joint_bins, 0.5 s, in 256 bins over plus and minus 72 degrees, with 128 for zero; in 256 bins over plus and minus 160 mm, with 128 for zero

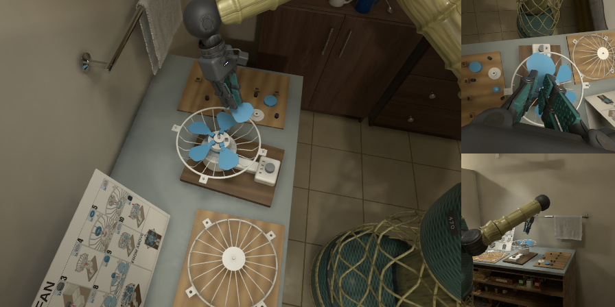R joints 121 38 55 81 -44 -92 -121, 782 -244 279, -35 18 -92, 45 89 0, 13. Torso joints 607. Base. Camera 721 311 939, 5 -50 -86, -99 -16 4

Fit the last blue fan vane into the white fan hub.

120 119 132 132 113 121 84 0 128 128 128 128
